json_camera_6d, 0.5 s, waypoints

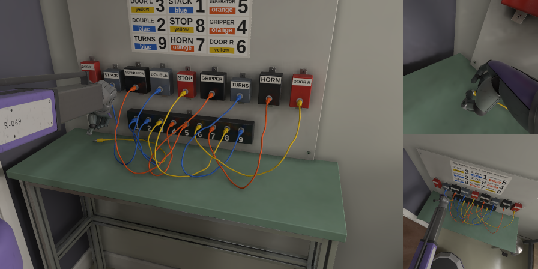R -424 -6 1249, -36 88 30, -12 -36 92, 7, tips 17 29 104, 18 66 105, 6 36 87, -9 32 79, -18 32 70. Base. Camera 1367, -1 -91 -42
{"arm": {"position": [-0.424, -0.006, 1.249], "rotation": [-0.926, -0.294, -0.238, -0.123, -0.362, 0.924], "gripper": 0.007, "thumb": [0.017, 0.029, 0.104], "index": [0.018, 0.066, 0.105], "middle": [0.006, 0.036, 0.087], "ring": [-0.009, 0.032, 0.079], "little": [-0.018, 0.032, 0.070]}, "base": [0.000, 0.000, 0.000]}

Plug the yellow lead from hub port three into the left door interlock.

{"arm": {"position": [-0.380, 0.005, 1.263], "rotation": [-0.926, -0.294, -0.235, -0.120, -0.363, 0.924], "gripper": 0.007, "thumb": [0.017, 0.029, 0.104], "index": [0.018, 0.067, 0.104], "middle": [0.006, 0.036, 0.086], "ring": [-0.009, 0.031, 0.078], "little": [-0.018, 0.032, 0.071]}, "base": [0.000, 0.000, 0.000]}
